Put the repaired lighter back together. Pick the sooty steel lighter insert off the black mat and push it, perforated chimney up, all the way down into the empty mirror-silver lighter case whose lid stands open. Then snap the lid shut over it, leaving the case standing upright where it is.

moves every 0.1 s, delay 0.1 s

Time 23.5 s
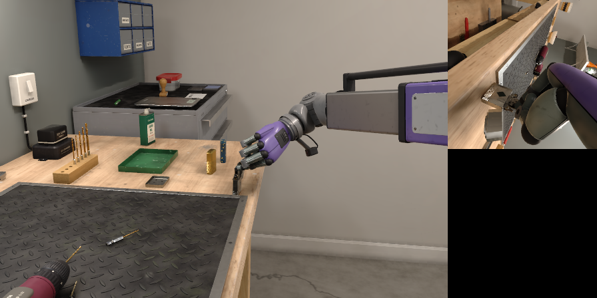C517 R507578479415549519482506402000t522545580i518549619m506536587r491531578l480532571e561544473

R499483499i500501500
R499479499
R500481499i500499500
R500486499
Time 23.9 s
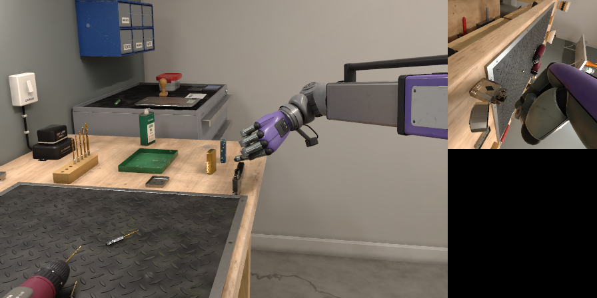C517 R507571479415549519482506402000t522545580i518550619m506536587r491531578l480532571e561538473

R500492498i500499500
hold
R499499499
hold
Rt499500500i500501500
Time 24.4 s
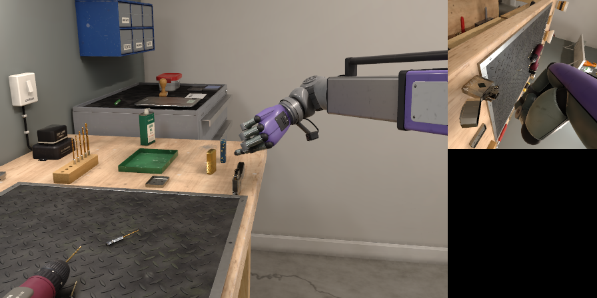C517 R507569479415549519482506402000t522545580i518550619m506536587r491531578l480532571e561536473

Rt499500506i499508502
Rt497490526i497525504l501500499
Rt495466539i498541501
Rt494449532i499542497l501500500
